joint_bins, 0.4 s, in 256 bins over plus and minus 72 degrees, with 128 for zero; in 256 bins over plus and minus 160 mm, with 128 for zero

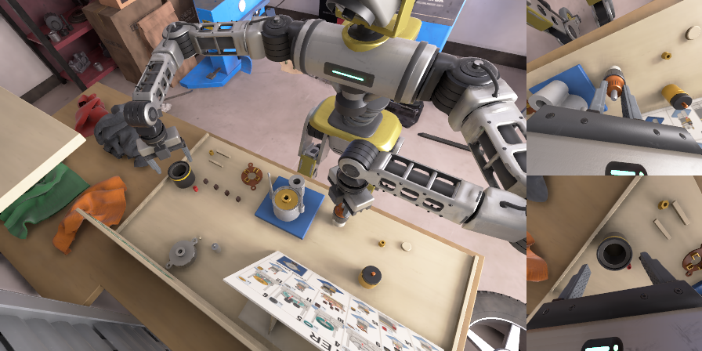R joints 83 73 -87 99 87 -87 -30, 424 -391 950, 0 0 -100, -83 56 0, 90. L joints 87 40 -94 133 -96 87 -121, 296 111 945, 0 0 -100, 56 83 0, 25. Torso joints 432. Base. Camera 628 167 1586, -40 -38 -83, -55 83 -11

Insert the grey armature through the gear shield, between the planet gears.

128 128 128 128 128 128 128 208 133 127 134 128 137 132 128 30 128 128 128 128
